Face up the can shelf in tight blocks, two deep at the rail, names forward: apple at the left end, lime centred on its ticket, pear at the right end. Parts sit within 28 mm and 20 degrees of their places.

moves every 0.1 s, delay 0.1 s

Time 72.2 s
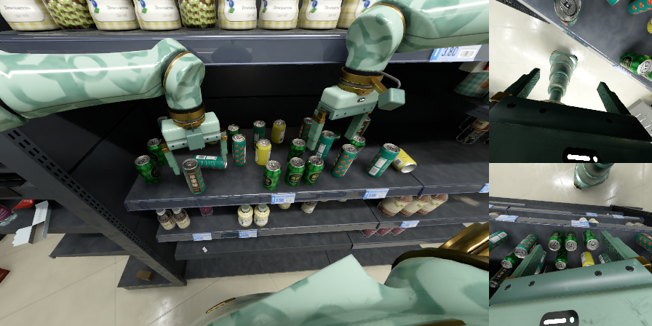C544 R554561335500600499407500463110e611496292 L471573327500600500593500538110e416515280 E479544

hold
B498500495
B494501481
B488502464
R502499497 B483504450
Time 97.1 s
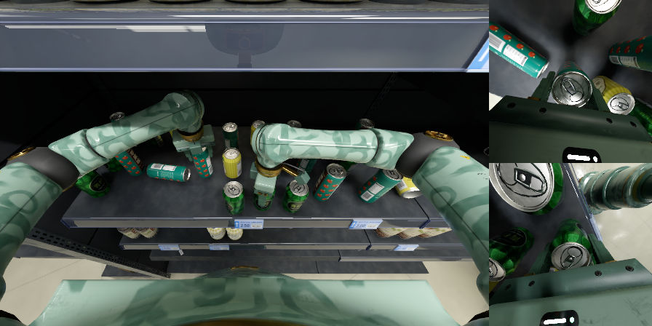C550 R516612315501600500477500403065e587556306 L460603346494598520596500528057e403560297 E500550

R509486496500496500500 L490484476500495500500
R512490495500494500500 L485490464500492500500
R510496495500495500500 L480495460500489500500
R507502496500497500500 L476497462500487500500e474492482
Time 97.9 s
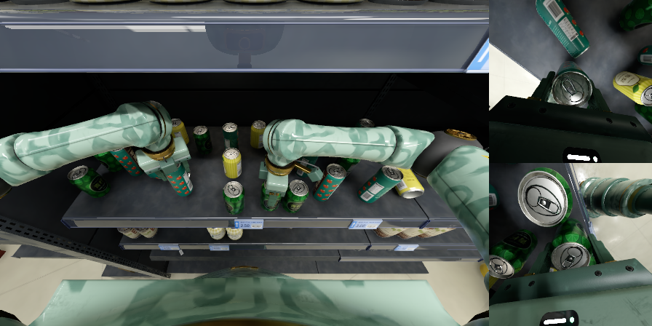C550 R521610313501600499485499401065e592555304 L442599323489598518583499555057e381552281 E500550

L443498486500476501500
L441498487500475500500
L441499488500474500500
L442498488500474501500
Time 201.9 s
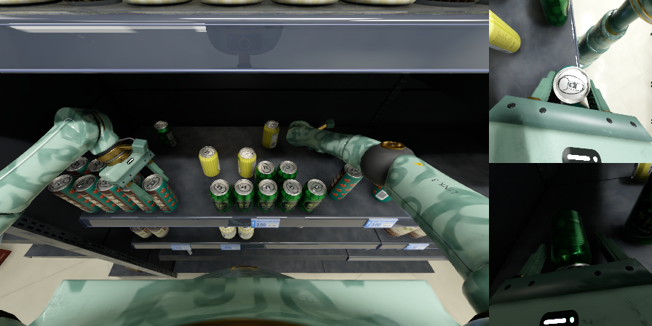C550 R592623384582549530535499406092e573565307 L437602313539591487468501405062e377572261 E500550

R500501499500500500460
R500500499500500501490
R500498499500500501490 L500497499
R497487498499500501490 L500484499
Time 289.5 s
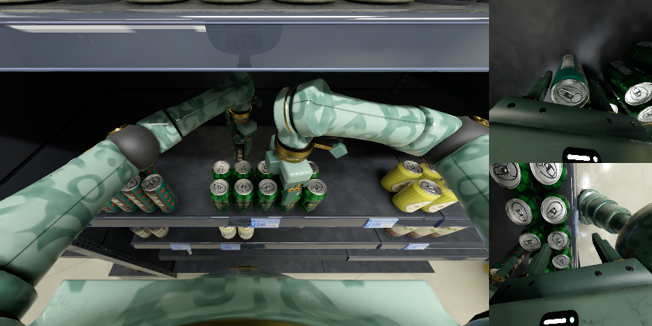C550 R522589307501600500519500402079e593548306 L495605359500600500559500419057e444557309 E500550

L500500500500500500490
L499499499500500500490
L495491498500500500490
L489483495500499500500
R500499499 L476484490500498500500
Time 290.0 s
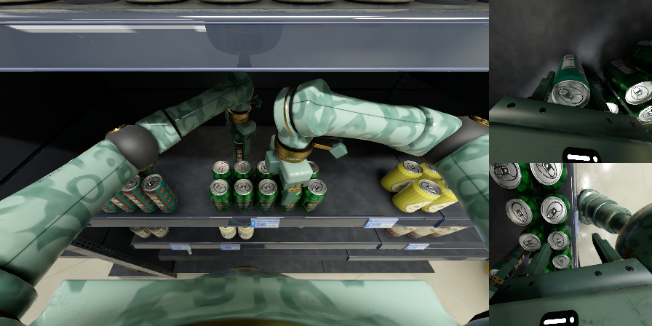C550 R522589306501600500519500402079e593548306 L494603358500600500559500419057e440555309 E500550

L462490484500498500500
L452495480500497500500
L449497479500495500500e446505487
L449499477499495500500
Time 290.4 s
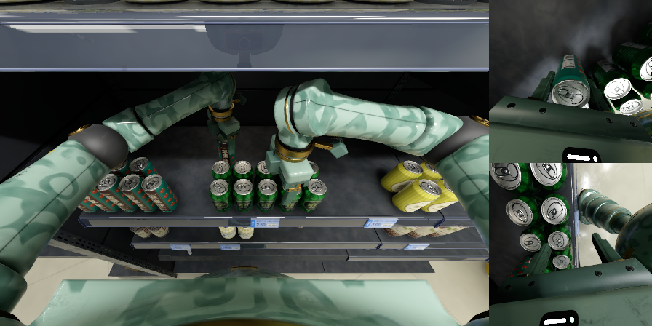C550 R522589307501600500519500402079e593548306 L474599350500600501564500423057e418557305 E500550

L450499475499495500500
L448498472499494500500
L445498470500494501500
L447499471500495500500e453499466
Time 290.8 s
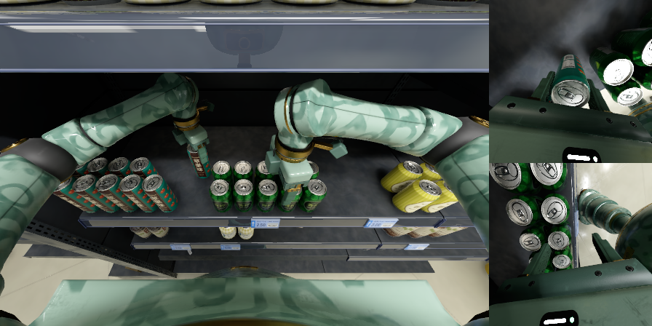C550 R522589307501600500519500402079e593548306 L455600340500600500569500428057e395556294 E500550

L453499474499497500500
L467502482499498501500
L482504490
L493503496
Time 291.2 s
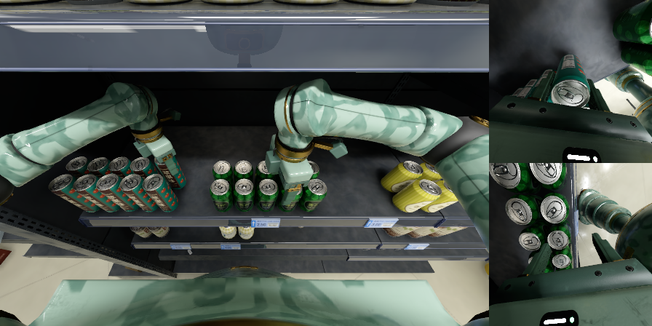C550 R522589307501600500519500402079e593548306 L438601330500600500572500431057e383556283 E500550

hold
hold
L500498499
hold
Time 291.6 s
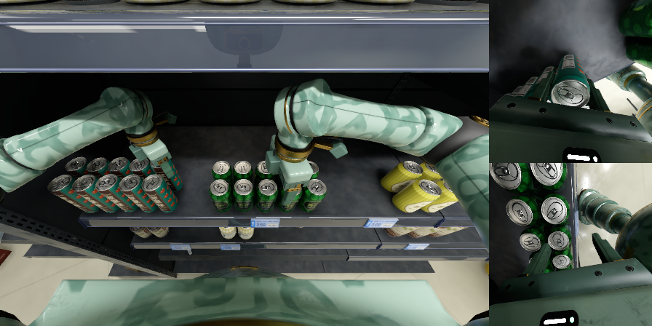C550 R522589307501600500519500402079e593548306 L436601330500600500572500431057e383556282 E500550

hold
L500504499
L499509498
L498508498
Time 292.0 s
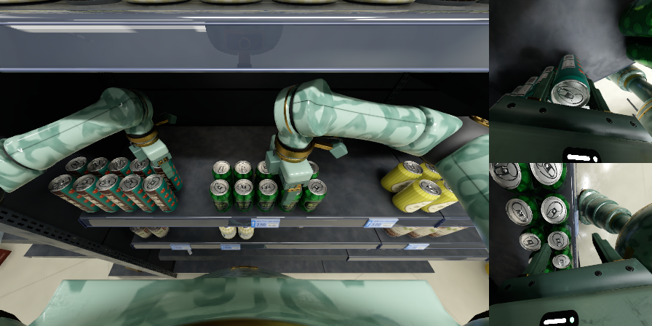C550 R522589307501600500519500402079e593548306 L436604329500600500572500431057e382558281 E500550

L498504498
L499501499
L500501499500500500514
hold
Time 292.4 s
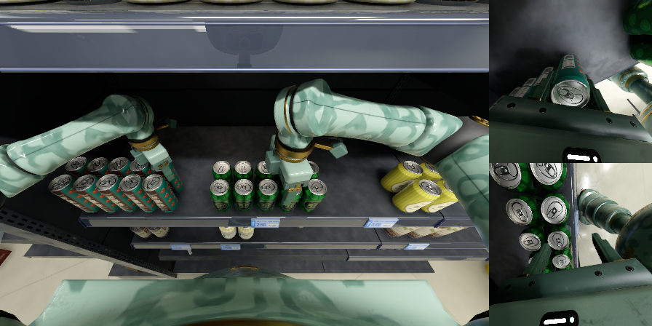C550 R522589307501600500519500402079e593548306 L436605329500600500572500431057e382558281 E500550

hold
hold
L500498499
L500486499
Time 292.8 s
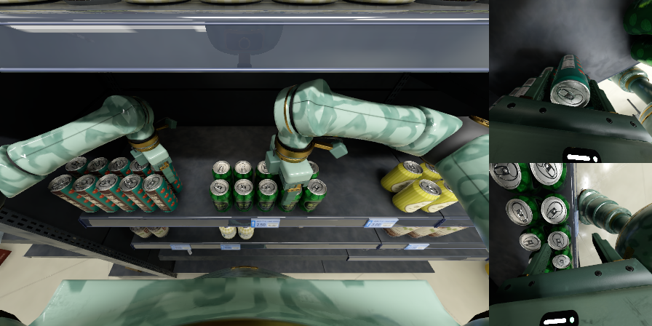C550 R522589307501600500519500402079e593548306 L436605329500600500572500431071e382558281 E500550

L500472499
L501466497
L502468494500498500500
L502477485500495500500
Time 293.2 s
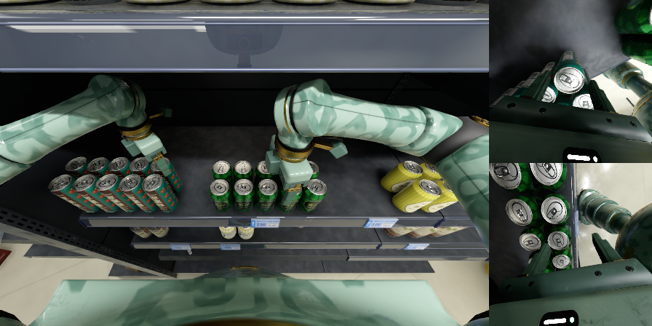C550 R522589307501600500519500402079e593548306 L436592328500600500573500432071e381550282 E500550

L503486475500493500519
L505493464500488500500
L507498457499484500500e489494487
L506500462499486500500e493497490
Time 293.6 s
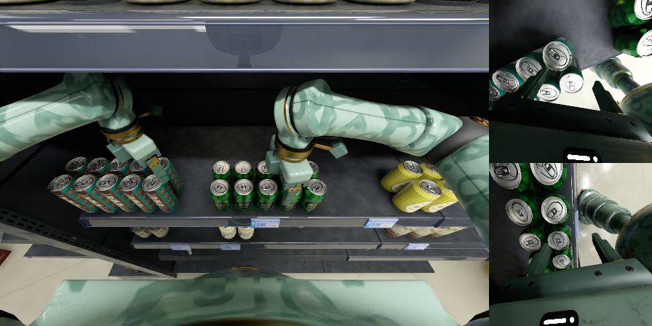C550 R522589307501600500519500402079e593548306 L438588313500600501584501445090e376545278 E500550

L504500472499491500500
L503500485
hold
hold
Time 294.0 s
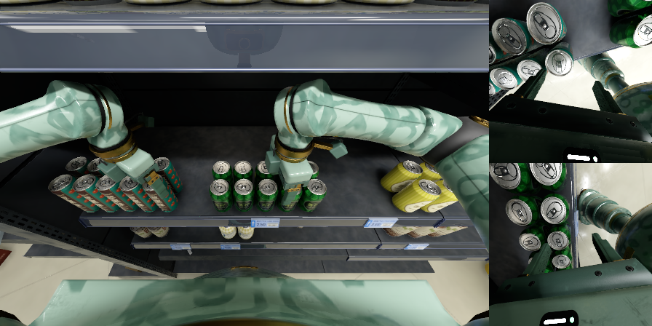C550 R522589307501600500519500402079e593548306 L440588306500600500588500452090e375545276 E500550

hold
B499500500
B492500500
B479500500
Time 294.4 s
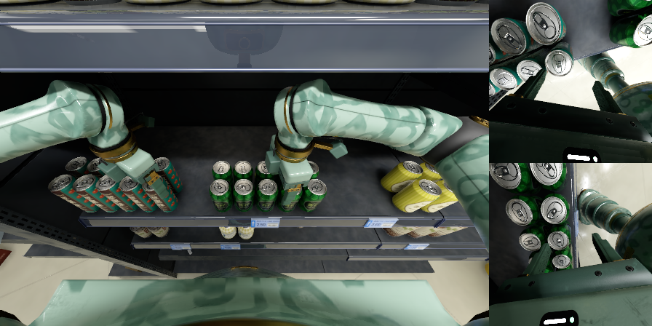C550 R522589306501600500519499402079e593548305 L440588306500600500588500452090e375545274 E500550

B465500500
B454500500
B446500501
B442500501
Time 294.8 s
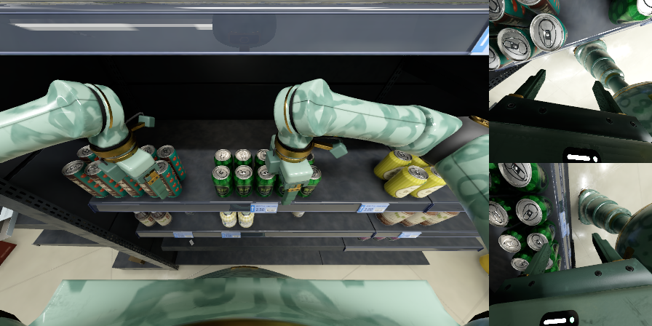C550 R522589307501600500519500402079e593548310 L440588306500600500588500452090e375545280 E500550

B443500501
B449500500
B458500500
B470500500
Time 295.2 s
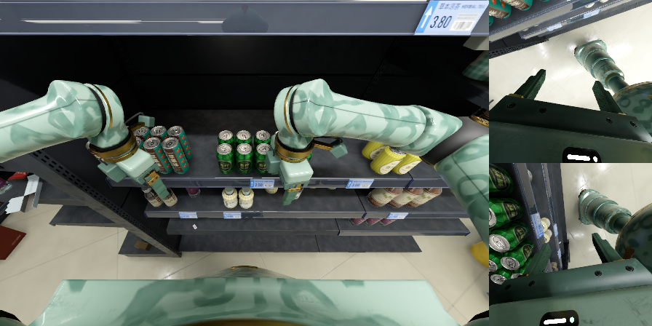C550 R522589307501600500519500402079e593548307 L440588306500600500588500452090e375545277 E500550

B485500500
hold
hold
hold
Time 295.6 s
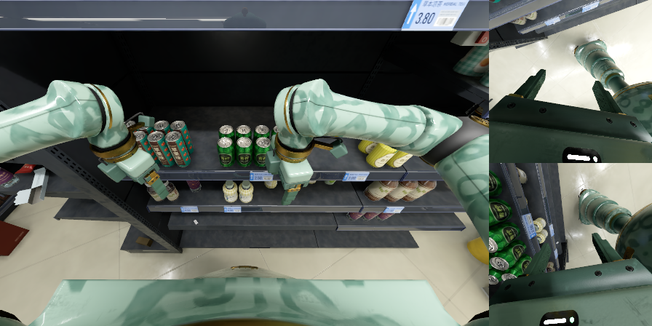C550 R522589306501600500519499402079e593548305 L440588306500600500588500452090e375545274 E500550

hold
hold
hold
hold
